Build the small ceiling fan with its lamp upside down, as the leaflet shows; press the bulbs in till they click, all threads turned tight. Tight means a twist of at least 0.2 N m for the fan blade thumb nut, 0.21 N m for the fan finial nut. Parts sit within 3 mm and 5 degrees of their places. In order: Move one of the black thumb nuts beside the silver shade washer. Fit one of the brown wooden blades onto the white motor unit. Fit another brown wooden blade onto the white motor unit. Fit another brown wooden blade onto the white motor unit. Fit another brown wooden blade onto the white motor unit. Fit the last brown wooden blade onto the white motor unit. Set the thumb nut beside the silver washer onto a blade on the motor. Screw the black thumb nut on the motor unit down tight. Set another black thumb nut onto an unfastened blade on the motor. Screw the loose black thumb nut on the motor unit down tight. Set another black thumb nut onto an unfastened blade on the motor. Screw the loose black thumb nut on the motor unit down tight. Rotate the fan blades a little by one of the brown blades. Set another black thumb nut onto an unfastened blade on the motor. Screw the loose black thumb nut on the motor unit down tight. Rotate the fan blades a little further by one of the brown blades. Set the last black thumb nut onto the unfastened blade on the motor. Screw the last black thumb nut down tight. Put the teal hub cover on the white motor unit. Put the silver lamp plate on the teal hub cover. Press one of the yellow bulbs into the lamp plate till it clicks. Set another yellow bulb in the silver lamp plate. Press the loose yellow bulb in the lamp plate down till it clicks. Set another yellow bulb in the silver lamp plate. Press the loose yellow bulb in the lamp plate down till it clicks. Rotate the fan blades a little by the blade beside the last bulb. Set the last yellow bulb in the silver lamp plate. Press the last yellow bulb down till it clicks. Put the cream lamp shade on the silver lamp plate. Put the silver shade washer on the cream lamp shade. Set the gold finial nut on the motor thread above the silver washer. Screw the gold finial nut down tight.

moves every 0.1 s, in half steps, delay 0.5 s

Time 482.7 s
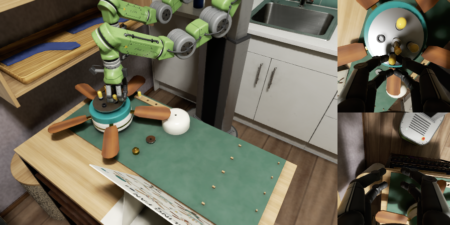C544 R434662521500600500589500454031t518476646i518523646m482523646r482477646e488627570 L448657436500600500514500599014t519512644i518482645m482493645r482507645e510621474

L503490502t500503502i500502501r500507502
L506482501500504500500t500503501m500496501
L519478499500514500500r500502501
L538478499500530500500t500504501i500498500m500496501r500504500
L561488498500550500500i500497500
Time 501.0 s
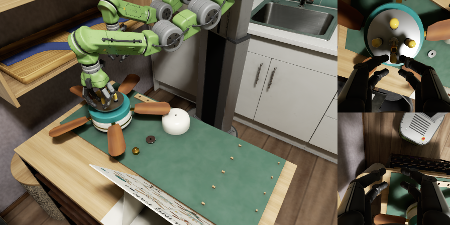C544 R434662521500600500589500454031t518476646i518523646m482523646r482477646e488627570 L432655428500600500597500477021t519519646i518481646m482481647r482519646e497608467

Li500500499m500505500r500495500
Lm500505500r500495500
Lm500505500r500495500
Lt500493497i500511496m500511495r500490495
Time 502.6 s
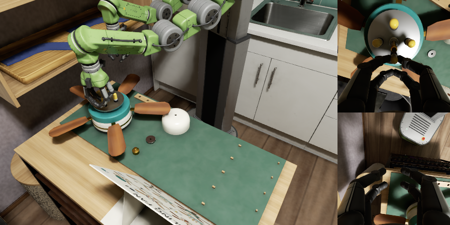C544 R434662521500600500589500454031t518476646i518523646m482523646r482477646e488627570 L432655428500600500597500477008t518512645i518488645m482496645r482504645e497608467

L504514500
L506520501
L506528501
L507532500
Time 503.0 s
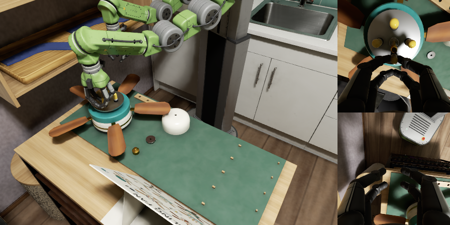C544 R434662521500600500589500454031t518476646i518523646m482523646r482477646e488627570 L433655427500600500598500481008t518512645i518488645m482496645r482504645e498609466

L507536500501500498500
L507538500
hold
hold
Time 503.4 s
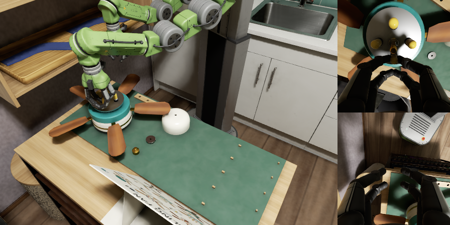C544 R435662522500600500589500454031t518476646i518523646m482523646r482477646e488627570 L433656427499600500598501481008t518512644i518488645m482496645r482504645e498609466

L506526501
L505516503
L503502502
L502490504
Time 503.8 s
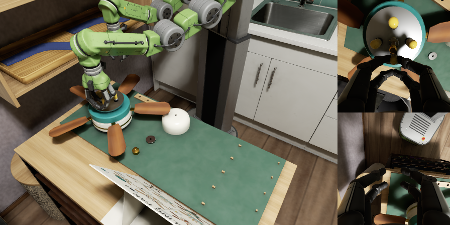C544 R435662522500600500589500454031t518476646i518523646m482523646r482477646e488627570 L433657427499600501598501481007t518511644i518488645m482496645r482504645e498608466

L504484505
L504482505
hold
hold
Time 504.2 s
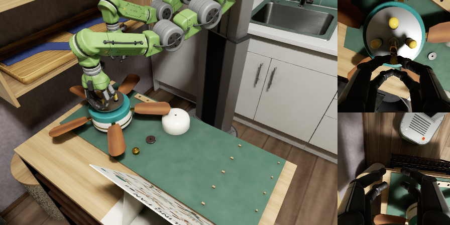C544 R434663521500600500589500454031t518476646i518523646m482523646r482477646e488627570 L433657427500600501598501481007t518512644i518488645m482496645r482504645e498608466

hold
hold
L504502500
L504508500t501470482i500543469m500541466r500460467
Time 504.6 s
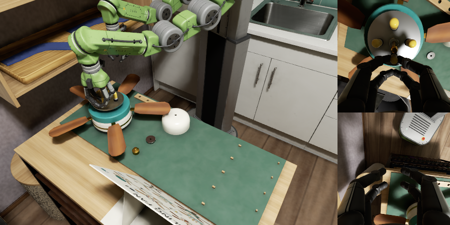C544 R434663521501600500589500454031t518476646i518523646m482523646r482477646e488627570 L433655428500600500598500481008t518512644i518488645m482496645r482504645e498609466

Lt500489495i500517492m500517491r500484491
Lt500501500i500500501m500500501r500500501
Li500499500m500499500r500501500
Lt500501500i500499500m500499500r500501500
Lt500501499i500499499m500499499r500501499
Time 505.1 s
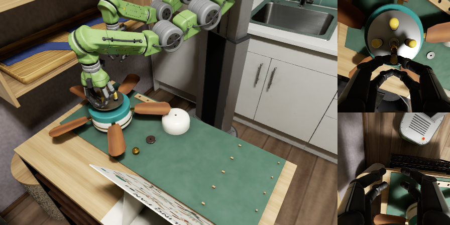C544 R434662521500600500589500454031t518476646i518523646m482523646r482477646e488626570 L433655428500600500598500481008t518512644i518488645m482496645r482504645e498609467

Lt500503499i500498499m500498499r500502499
Li500498499
Lt500501500
Lt500501502i500498501m500492501r500508501
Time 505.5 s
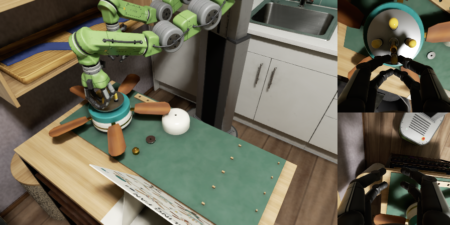C544 R434662521500600500589500454031t518476646i518523646m482523646r482477646e488627570 L433656427500600500598500481012t518515645i518486646m482493647r482507646e498609466

Lm500491501r500509501
L502490501i500498501m500492501r500508501
L502480501t500503501i500497501m500493501r500507501
L503470502t501508501i500491501m500489501r500510501
L505464503t501514500i500486500m500485500r500515500
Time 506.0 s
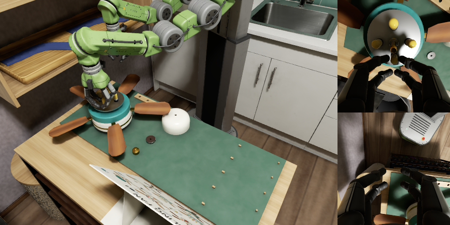C544 R434662521500600500589500454031t518476646i518523646m482523646r482477646e488627570 L433656427500600500598500481018t518517644i518483645m482491645r482509645e498609466

L508462502500496500500t500517500i500483500m500482500r500518500
L512466502500490500500t500518500i500482500m500482500r500519500
L521478503500484500500t500517500i500481500m500482500r500519500
L530490503500476500500t500517500i500481500m500481500r500519500
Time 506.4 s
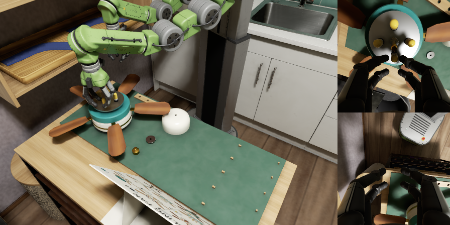C544 R434662521500600500589500454031t518476646i518523646m482523646r482477646e488627570 L433653427500600500598500481023t518520646i518481646m482481647r482519646e498608466

L537502503500470500500t500517500i500481500m500481500r500518500
L544510504501464498500t500518500i500481500m500481500r500518500
L545512505501462498500t500518499i500482499m500482499r500518499
L545512505500460500500t500514499i500486499m500486499r500515499
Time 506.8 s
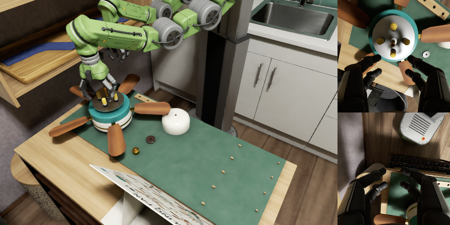C544 R434662521500600500589500454031t518476646i518523646m482523646r482477646e488627570 L434646428500600500599500486063t518540647i518461647m482461647r482539647e497606466

L545514505500462500500
L544514507501462498500t500503500i500496500
L544514504501462498500m500499500
L544512504501462498500
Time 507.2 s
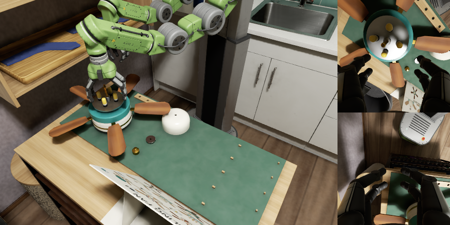C544 R434662521501600500589500454031t518476646i518523646m482523646r482477646e488627570 L442647428500600500600500510109t519563647i518437647m482437648r482562647e502611467

L544514504500460500500
L544514504500460500500
L545514505501462498500
L545512505501464498500
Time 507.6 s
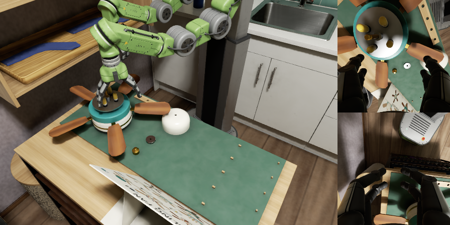C544 R435662521500600500589500454031t518476646i518523646m482523646r482477646e488627570 L451650429500600500593500538126t519574646i518426646m482426646r482574646e510615469

L544512504500468500500
L544514504500474500500
L545514505500482500500
L545514505501490498500
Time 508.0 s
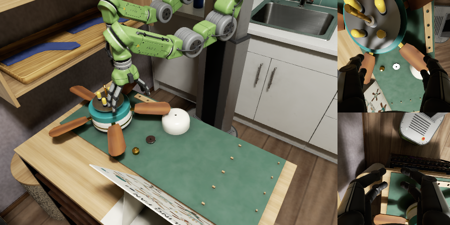C544 R434662521501600500589500454031t518476646i518523646m482523646r482477646e488627570 L460653429500600500577500563126t519574646i518426647m482426646r482574646e517619472

L545514505
L545514505
L545514505
L545514505
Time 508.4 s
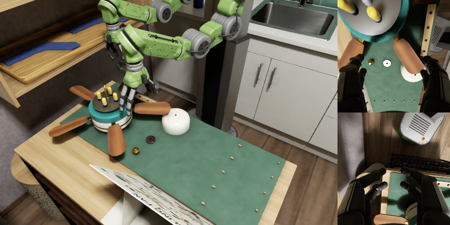C544 R435662521500600500589500454031t518476646i518523646m482523646r482477646e488627570 L468656430499600500563500578126t519574646i518426647m482426646r482574646e525622475

L545516505
L545514505
L545514505
L544514504
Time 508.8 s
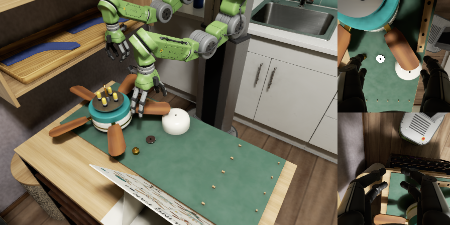C544 R435662521500600500589500454031t518476646i518523646m482523646r482477646e488627570 L479660431500600500559500581126t519574646i518426647m482426646r482574646e532625478

L544516504
L545514505
L544516504
L536518505
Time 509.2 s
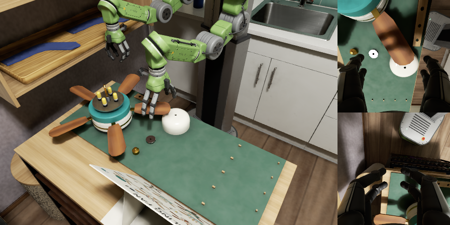C544 R435662521500600500589500454031t518476646i518523646m482523646r482477646e488627570 L489663432500600501559500581126t519574646i518426647m482426646r482574646e539628482

L528522504
L520524502
L511522501
L503520502
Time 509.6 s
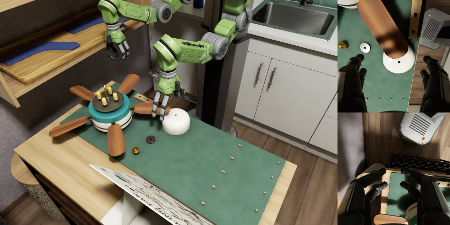C544 R435662521500600500589500454031t518476646i518523646m482523646r482477646e488627570 L498666433500600500559500580126t519574646i518426647m482426646r482574646e545631486

L502516501
L501510503
Le510458515
Le511454513
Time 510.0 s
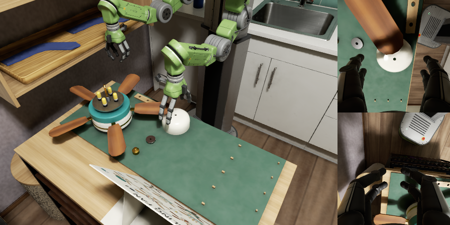C544 R435662521500600500589500454031t518476646i518523646m482523646r482477646e488627570 L503672433500600501559499580126t519574646i518426647m482426646r482574646e549635488

L502498501
hold
hold
Le511454513
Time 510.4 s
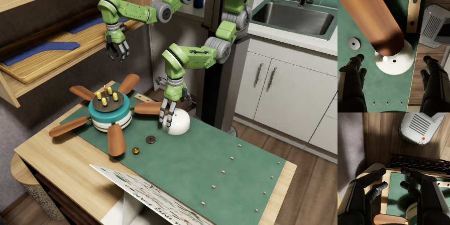C544 R435662521500600500589500454031t518476646i518523646m482523646r482477646e488627570 L503675433500600501559499581126t519574646i518426647m482426646r482574646e550638489

hold
L499500502
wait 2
L502498501
hold
L502502501
L502508504497498501500
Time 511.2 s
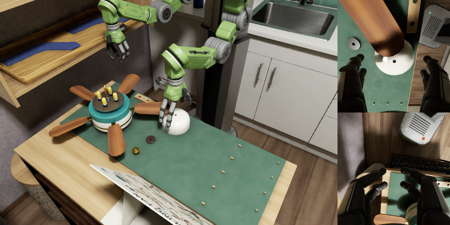C544 R435662521500600500589500454031t518476646i518523646m482523646r482477646e488627570 L503675433500600501559499581126t519574646i518426647m482426646r482574646e549638489

L501516505
L501528505e505514507
L502538504e507512508
Re498498499 L502544504e505520507
L502538501
L502528501
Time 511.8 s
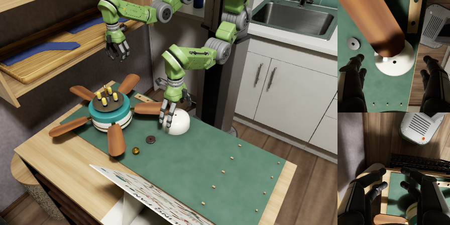C544 R435662521500600500589500454031t518476646i518523646m482523646r482477646e488627570 L503676433500600500559500581126t519574646i518426647m482426646r482574646e550639489

L502516501
L501506503
hold
hold
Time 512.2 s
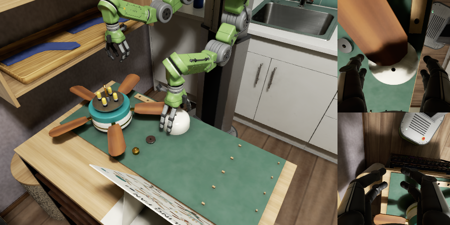C544 R435663521500600500589500454031t518476646i518523646m482523646r482477646e488626570 L503685434500600500559500581126t519574646i518426647m482426646r482574646e551642491

Lt500494500i500505500m500505500r500494500
L502498501500498500500
Lt500495500i500505500m500505500r500494500
Lt500496500i500504500m500504500r500495500
Li500504500m500505500r500494500
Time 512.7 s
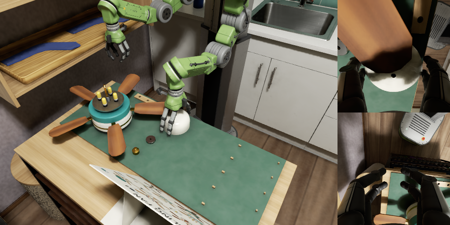C544 R435662521500600500589500454031t518476646i518523646m482523646r482477646e488626570 L503688434500600500559500581126t519574646i518426647m482426646r482574646e551645491

Lt500498500i500504500m500504500r500495500
Lt500498500i500504500m500504500r500495500
Lt500497500i500504500m500504500r500499500
Lt500497500i500499500m500499500
